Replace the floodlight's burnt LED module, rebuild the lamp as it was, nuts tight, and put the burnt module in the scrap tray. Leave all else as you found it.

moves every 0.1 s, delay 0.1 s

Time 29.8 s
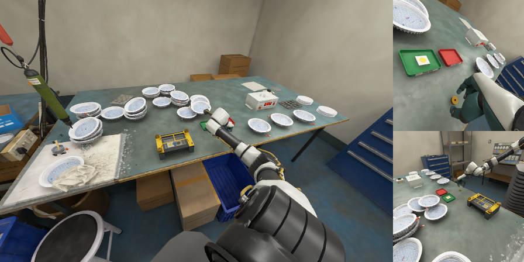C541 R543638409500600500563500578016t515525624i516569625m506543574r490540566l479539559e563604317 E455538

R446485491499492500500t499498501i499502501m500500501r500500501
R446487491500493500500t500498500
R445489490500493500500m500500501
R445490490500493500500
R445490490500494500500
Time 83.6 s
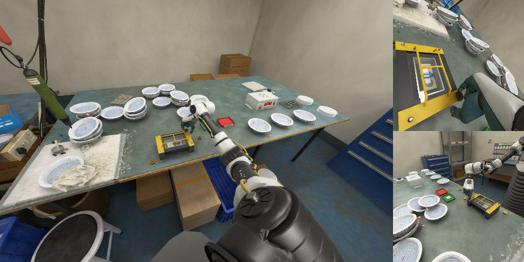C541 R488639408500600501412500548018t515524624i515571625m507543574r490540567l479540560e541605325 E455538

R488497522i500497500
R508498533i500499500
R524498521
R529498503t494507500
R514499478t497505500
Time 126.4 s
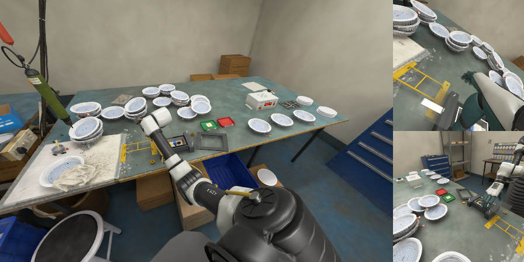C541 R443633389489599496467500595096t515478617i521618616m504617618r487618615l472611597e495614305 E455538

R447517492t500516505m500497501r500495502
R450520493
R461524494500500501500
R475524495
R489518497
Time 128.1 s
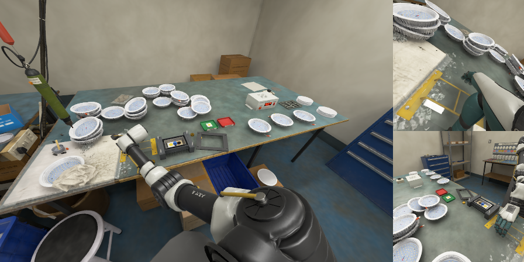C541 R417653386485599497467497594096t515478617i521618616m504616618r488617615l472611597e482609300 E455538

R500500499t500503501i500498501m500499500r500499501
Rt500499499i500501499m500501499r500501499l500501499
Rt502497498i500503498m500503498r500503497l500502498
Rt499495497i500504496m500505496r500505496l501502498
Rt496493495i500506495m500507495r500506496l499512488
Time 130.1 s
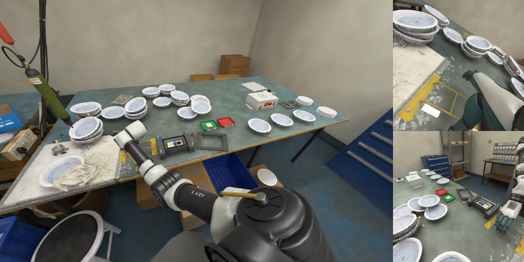C541 R417647386485599498467497594096t515469612i521624613m504624613r487625610l471619590e482608301 E455538

B498497503
B494491507
B489484513
B485478518
B482471523
B478466526
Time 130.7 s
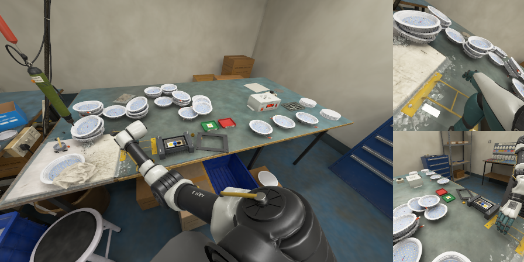C541 R418647386485599498467497594096t515469612i521624613m504624613r487625610l471619590e484608301 E455538

B476462530
B473459533
B472455536
R501498499 B471455536
B471454537
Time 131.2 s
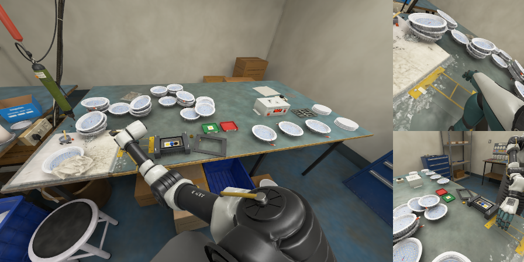C541 R418647386485599498467497594096t515469612i521624613m504624613r487625610l471619590e484608301 E455538

B471454536
B472456535
B474458533
B476463529
B479467526
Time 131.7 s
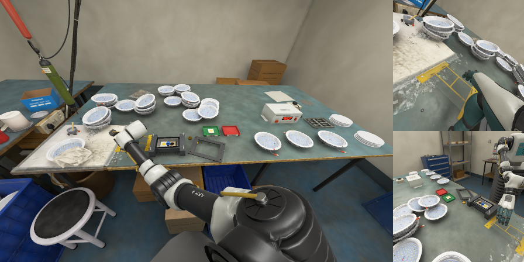C541 R417646386485599498467497594096t515469612i521624613m504624613r487625610l471619590e481608301 E455538

B482473522
B486479517
B490485512
B495492507
hold
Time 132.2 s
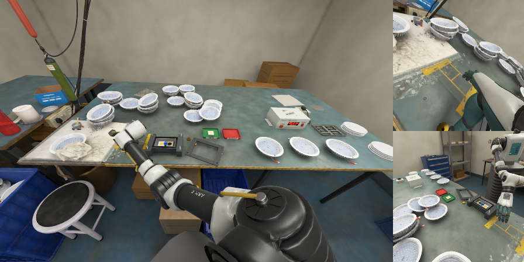C541 R416646386485599498467497594096t515469612i521624613m504624613r487625610l471619590e480608301 E455538

hold
hold
hold
hold
hold
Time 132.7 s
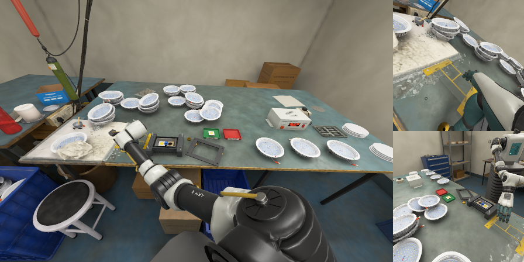C541 R417647386485599498467497594096t515469612i521624613m504624613r487625610l471619590e482608301 E455538

hold
hold
R500492499
R500487498
R500488499
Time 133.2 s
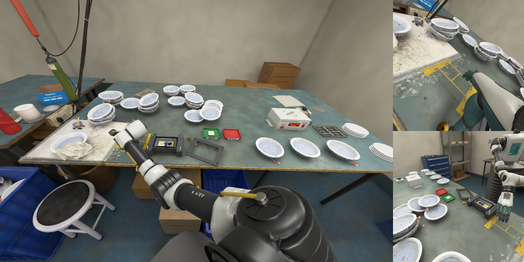C541 R418644386485599498467497594096t515469612i521624613m504624613r487625610l471619590e482608301 E455538

R500495498
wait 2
Ri500499501
Rt500504503i501495504m500498502r500491504l499500500
Rt502510507i502489508m501492506r500459506l501480513
Rt501515510i503486510m502486510r501424482l505443512
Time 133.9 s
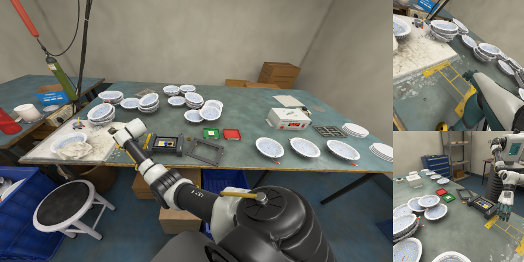C541 R417644386485599498467497594096t516473615i522619616m504622616r487611615l471615594e481608301 E455538

Rt500514508i502486508m502485509r502429459l508424485
Rt501509505i501492504r499459454l506443456
Rt499505502i500496502r500490473
Rm500498501r502498489
Rr501500496l501500498
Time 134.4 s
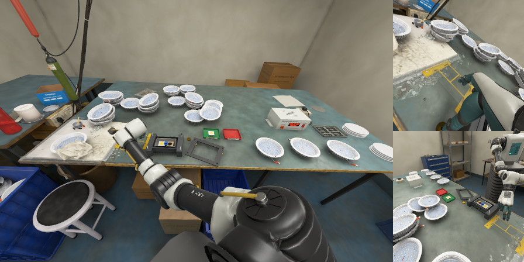C541 R417644386485599498467497594096t516487623i524606624m506607625r489541570l478538563e481608301 E455538

R502491499l501500498
R506480500
R516473501500501500500t500511501i500489501m500488500r500500499l500501498
R529476501500503498500
R541484502499507496500t500513501i500487500m500488500
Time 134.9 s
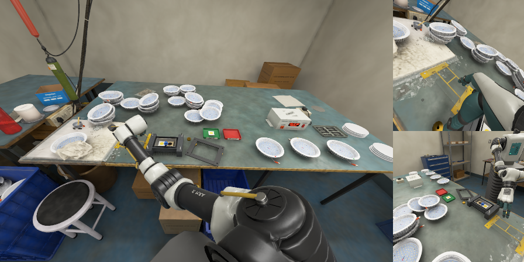C541 R422637387485599498468497595091t515494624i524599626m506600625r490540566l479539560e484609302 E455538

R546492503499512494500t500512500i500489500m500489500
R550499503498516492500t500507500i500497500m500496500r500500499l500500499
R552505503498516492500i500496500m500496500r500499500l501500500
R550506504499514493500t500506500i500497500m500497500r500500499
R544507503499511494500t500514500i500491500m500493500r500500498l500500498
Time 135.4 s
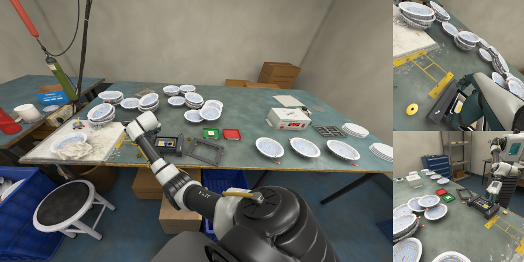C541 R446636388495600497490502600067t515506624i524588625m506588625r490540566l479539559e494616303 E455538

R532504502499508496500t500504500i500498500m500498500r500501500l499500500
R519502500t500496500i500501500r500500501l500500501
R509500499500502498500
hold
R500499499
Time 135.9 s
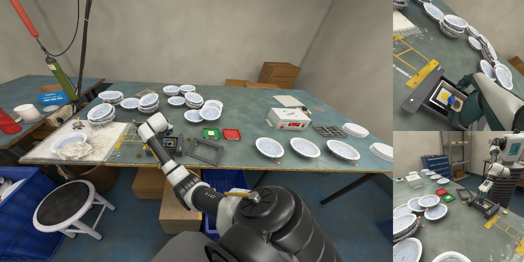C541 R458638389500600497500503600062t515509625i524585625m506585625r490540566l479539560e499618303 E455538

hold
hold
hold
R501503499500500501500
R501509499i500501500m500501500
R501512499
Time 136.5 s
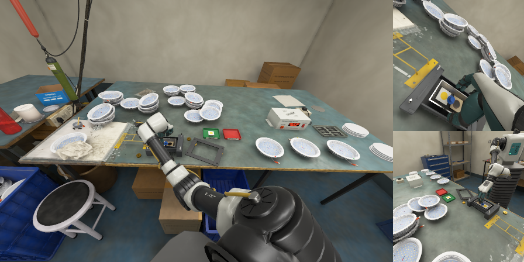C541 R459639390500600497501503600062t515508625i524585625m506586625r490540566l479539560e500618303 E455538

R501511500499500500500
R500507501496500500500
R500503502494500500500
R500501502494499500500
R500501502494499500500
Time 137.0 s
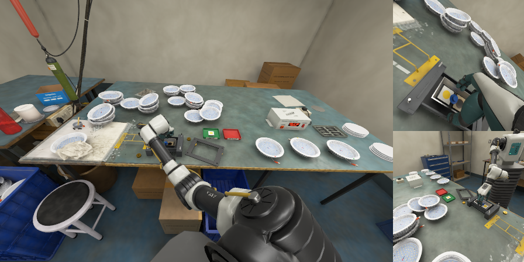C541 R459644391499600491501509600064t515508625i524588625m506586625r490540566l479539560e500617306 E455538

R500501502495500500500
R500501502496500500500t500505500i500493500m500494500
R500502502499500500500t500511500i500488500m500488500
R500502501501500499500t500511500i500488500m500488500
R500502500504500499500t500510500i500488500m500488500
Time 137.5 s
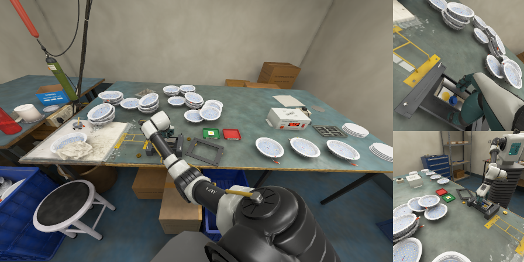C541 R459644393499599487500513599052t515514625i524584625m506578625r490540566l479539560e499615308 E455538

R500501498506500500500t500497500i500488500m500488500
R500496497510500500500i500488500m500488500
R500495496511500500500i500488500m500493500
R500496494509500500500i500489500m500495500
R500496494507500500500t500507499i500500499m500498499l500500499
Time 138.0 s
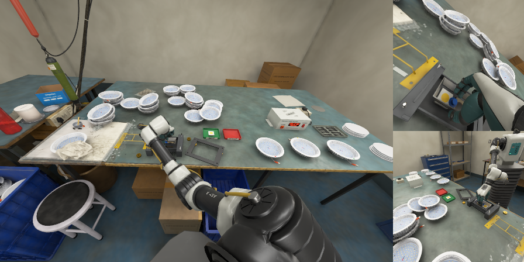C541 R459644392500600501500499600035t515513625i524563626m506562625r490540566l479539560e501620302 E455538

R500496495506500500500t500514498i499499499m500495498r500500498l500500498
R500498495504500500500t500512500i500498500m500499500r499500500l500500499
R500498495503500500500t500512501i500497501r500500501l500500501
R500498495502500500500t500498500i501497500r500500501
R500499495502500500500t500504499i500501500m500499500l501500500
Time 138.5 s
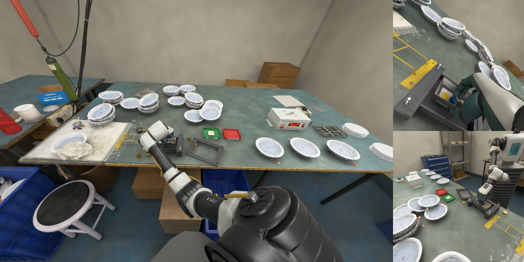C541 R459643391500600508500492600021t515524625i524561626m506560625r490540566l478539559e501622298 E455538

R500499495503500500500t501508497i499499498m500496498r500500497l501500497
R500499495503500500500t501517496i499493498m500493497
R500498495503500500500t500499501i500499501m500501501r500500501l500500501
R500499495504500500500t500501501i500501501m500501501r500500501l500500502
R500499495505500500500t500505499i500501500m500500501r500501499l500500499
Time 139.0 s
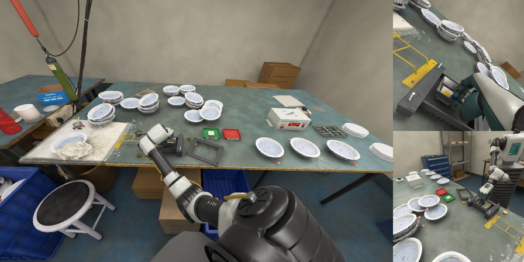C541 R459644389500599513500487599012t515530623i523557625m506556624r490540565l479539558e502624295 E455538

R500500495505500500500t501514497i499494498m500495498r500500497
R500500495t501512497r500500497l501500497
R500501496t500497501i501503501m500502501r500500502l500500502
R500501497498500500500t500500501i501503501m500501501r500500502l500500501
R500502498496500500500t500505499i500501500m500498500r500501498l500501499
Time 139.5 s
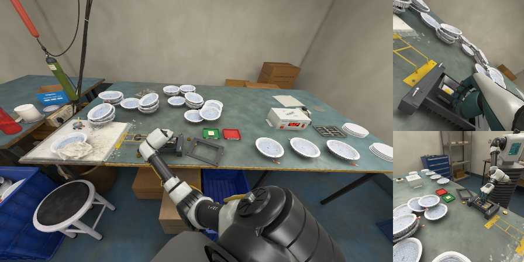C541 R459645387500599517500483599006t516535623i523557625m506555624r490540564l479539558e503626292 E455538

R500500498495500500500t499499501i500502501m500504501r500500502l500500502
R500499498496500500500r500500502l500500502
Rt499495502m500507502r500500502l500500502
Rt500498501r500500501
Rt500504501i500495500m501499502
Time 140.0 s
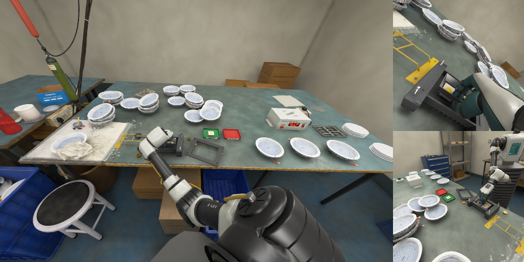C541 R459645387500599512500488599009t515534624i523559625m506556624r490540565l478539559e502625294 E455538

R500499500t500506500m500498501
Rt500507500i500494500m500497501
Rt500506499i500495499m500496500
Rt501505498i500498499m500499500
Rt501511496i499496498m500497498r500500497l501500498
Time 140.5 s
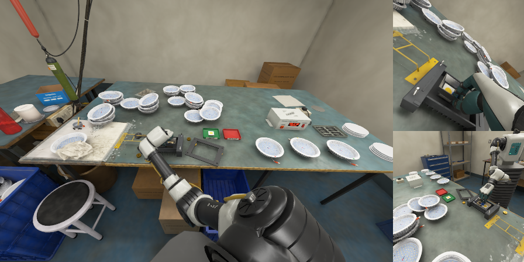C541 R459645387500599512500488599000t515539625i524553625m506553625r490540566l478539559e502625294 E455538

Rt502516494i498494497m499495497
Rt502512496i499495498r500500497l501500497
Rt501509497m500496498r500500497
Rr500500497l500500498
R500495499501500500500r500500497l500500498
R500490499502500500500r500500497l500500498
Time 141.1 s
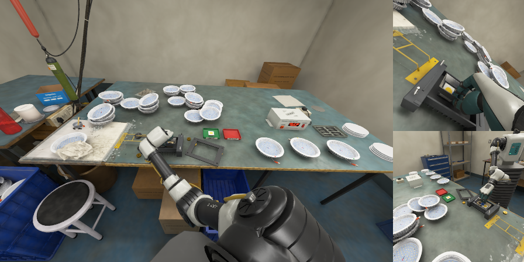C541 R459645387500599512500488599000t515540624i524553625m506553625r490540561l479540555e502625293 E455538

R500483498503500500500
R500477497503500500500r500501497l500501498
R500474497503500500500
R500475496503500500500
R500482497r499501499l500501498
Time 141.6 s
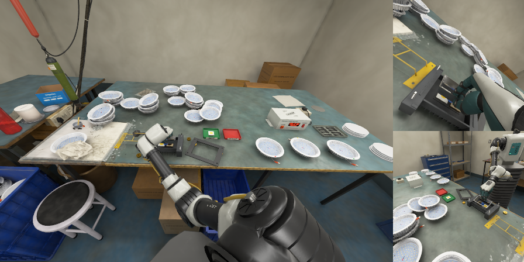C541 R459637386500599516500484599000t515540624i524553625m507554625r491541557l479541552e501624293 E455538

hold
R500496499
Rt502509497i499496499r500502499
hold
R500498498
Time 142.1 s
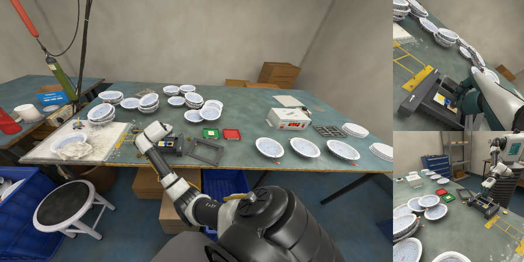C541 R459634386500598517500483598000t515540624i524554625m507554625r490542556l478541551e500624294 E455538

hold
hold
hold
R514497497500502500500
R530495495500505500500
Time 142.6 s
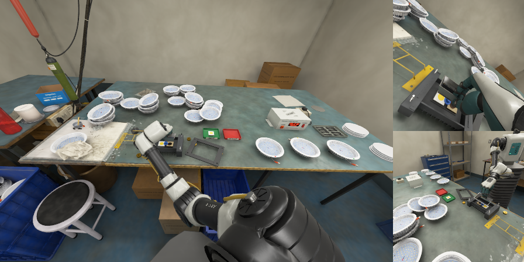C541 R460633386500599517501483599000t515540624i524554626m507554625r490543556l478541551e501625293 E455538

R546493493500508500500
R554492492500510500500
R558492492500511500500
R558493492500511500500t501510496i498494497m499495497
R558493492500511499500t501512496m499494497
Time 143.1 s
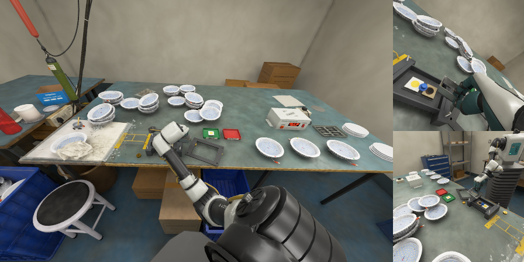C541 R487631382502598517518483597000t515540624i524553625m506554625r490543556l478541551e523629295 E455538

R558493492500511499500t501510496m499495497
R556494492500511499500t502511496m500494497
R553499492500511500500t502513496i499493498
R542513493500509500500t502511496i499494498
R530529495500506499500t501508497i499495498m499496498
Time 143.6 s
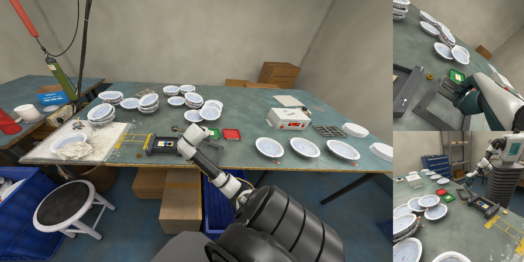C541 R515633378506598517536482592000t515541624i524553625m507553625r490543556l478541551e556623299 E455538

R516543497
R507548498
R501542499
R499531499
R500517499
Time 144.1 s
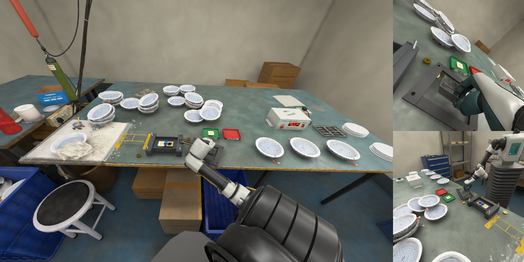C541 R518653378507598516537482591000t515540624i523553625m506553624r490543556l478541551e559626289 E455538

R500509499t501507498i499497499m500497498
R500502500t500503500i500499500m500499500
Rt500499500i500501500m500501500
R499499499t500497500i500503500m500504501
Rt500495499i500505500m500506500
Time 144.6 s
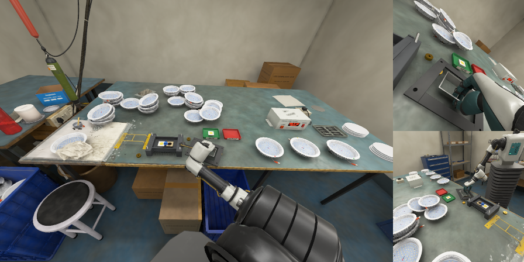C541 R518655378507598516537482591002t514538624i523554625m506555625r490543556l478541551e559627288 E455538

Rt500493499i500508500m500507500r500498504l500499503
Rt500495500m500505500r500499503
Rr500498507l501498506
Rr500500504l501499503
Rr500500504l500500502
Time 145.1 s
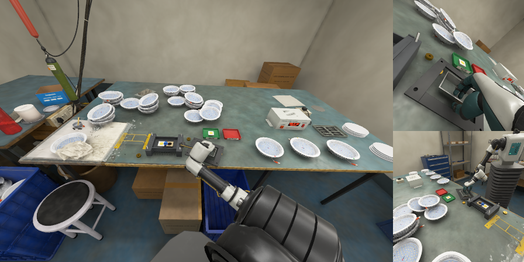C541 R518655378507598516537482591015t514532624i523562625m506562625r490541562l479539556e559627288 E455538

Rr500500502l500500502
Rr500500502
hold
Rr500499501l500500502
R500495499r500499501
R500488499r500499501
R500484499l501500501
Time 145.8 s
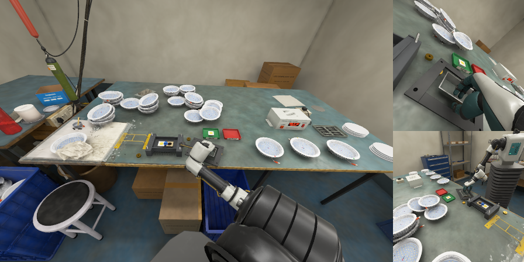C541 R518653378507598516537482591015t515531624i523562625m506562625r490540565l478539559e559626288 E455538

R499483500
R499488499
hold
hold
hold
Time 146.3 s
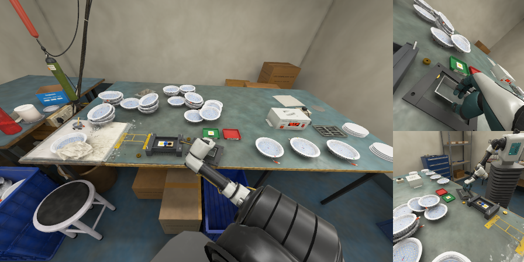C541 R518649378507598516537482591015t515531624i523562625m506562625r490540566l479539560e560625290 E455538

Rt500499500i500502501
Rt500490502i499513503m500494496
Rt500474503i497528503m499482477
Rt501463500i496536499m500481459
Rt501467496i493529495m500491460
Rm501498476
Rm501500491
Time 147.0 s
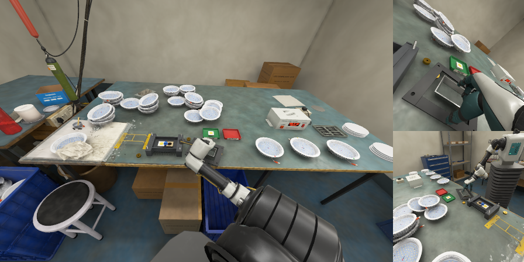C541 R518649378507598516537482591066t515491624i517601625m506543579r490540566l479539560e560625290 E455538

Rm501500495
hold
Rm500501498
hold
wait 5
R490491501
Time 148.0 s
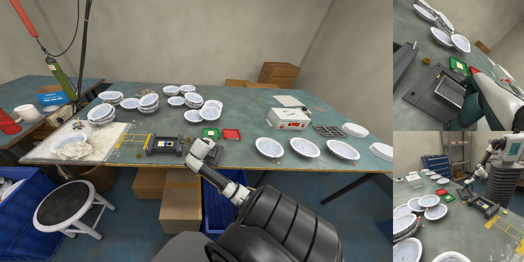C541 R518649378507598516537482591069t515488623i516601625m506543575r490540566l479539560e560625290 E455538

R481484503500499500500t500510502i499496500
R473481505500497500500t500517500i499489500
R473484505499494500500t500517496
R476487504499489500500t500513491
R481490503499484500500t500512484i500493488
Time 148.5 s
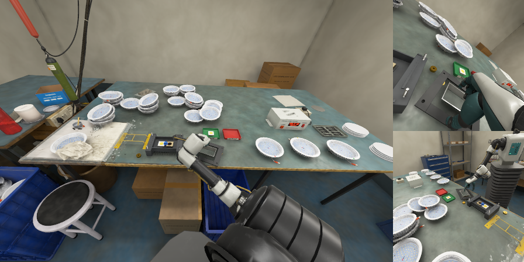C541 R508643380506599516532483593046t515506621i515590626m506543575r490540566l479539560e547628293 E455538

R482490503499481500500t501511487i501489482
R481490503499480500500t501512491i501490484
R478489504499480500500t501510497i502491492
R475489504499480500500t501511499i501490498
R472487505498481500500i502488500
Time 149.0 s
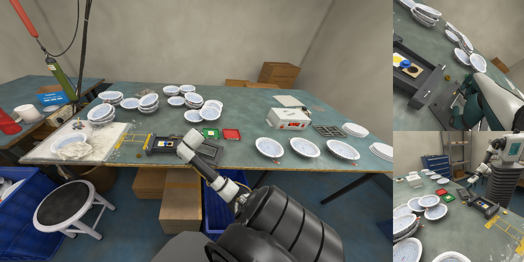C541 R498639382501599515499485599021t517523607i516575608m506543575r490540566l479539560e547626297 E455538

R470487505498481500500t500498499i500499499m500500499l500500499
R469487506499481500500t500496500i501496500m500500499l500499500
R470488506499480500500t500498500i500497500m500501500l500499500
R472489505499480500500t500502500m500500501l500500501
R475490504499480500500t500504500l500501500
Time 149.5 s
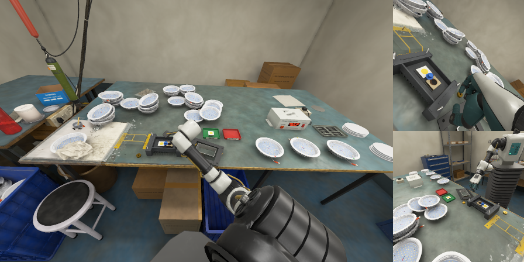C541 R483633386497599512466488593015t517525606i518565608m506544574r490540566l479538560e539624304 E455538

R477492503498481501500t500501500
R480493503498481501500t500503499i501496498m500500498r500500499l500500498
R482495503499481500500t500500499i500499500m500500499r500500501l501500500
R483496503499482500500t500503499i500497499m500500498r500500499l500500499
R477499504499487500500t500501501i499502501m500500501r500500501l500500501
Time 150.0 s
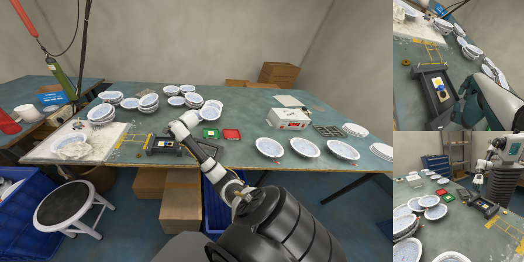C541 R472631388494600508437491577010t517528605i518563607m506543573r490540566l479539559e534620310 E455538

R472503505500493500500
R473512503
R481518502i500501500
R491517500500500500500
R497509500
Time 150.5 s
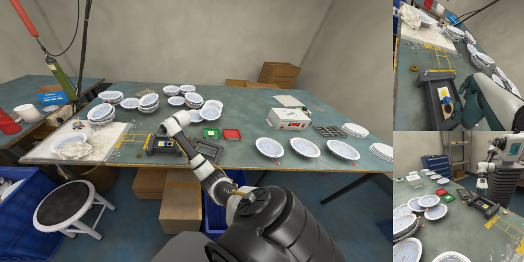C541 R461637390494600506430491571010t517529607i518565608m506543574r490540566l478539560e522621309 E455538

R501503499
hold
hold
hold
hold
R497507501
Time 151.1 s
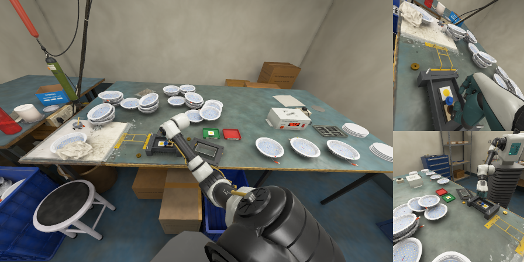C541 R461639390494600506430491571010t517529607i518565608m506543574r490540566l478539560e522621309 E455538

R494515504
R494517503
R496513501
R499512499
R500512499
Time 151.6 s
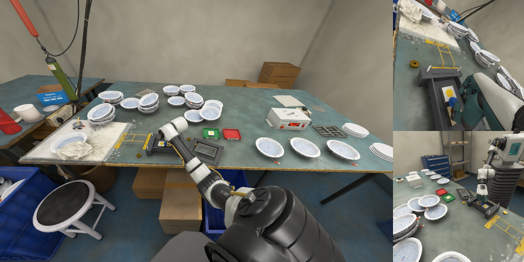C541 R459647392494600506430492571010t517529607i518565608m506543574r490540566l478539560e520622307 E455538

R500511499
R500510499
R500507499
hold
hold
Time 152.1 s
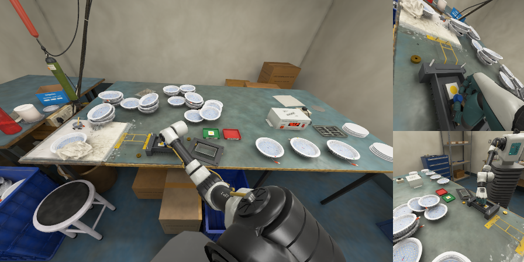C541 R459651392494600506430491571009t517529606i518565608m506543574r490540566l478539560e520622306 E455538

Rt500505500i500495500
hold
Ri501495500
Rt501498500i501495500
Rt501504497i501494497m500500499r500500499l500500499
Rt502516491i503484489m500500497r500500497l501500497
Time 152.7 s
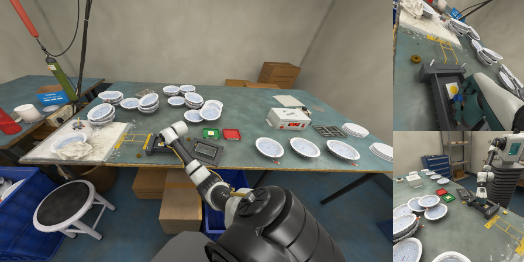C541 R459651392494600506430491571005t518532606i518559608m506543574r490540566l478539560e520622306 E455538

R500498498t504527482i506476480
Rt504530480i506474478m500500497r500500497
Rt503528481i505474480m500500497r500500497l501500497
Rt503524485i505477484m500500497r500500497
Rt503520488i504480486m500500497r500500497
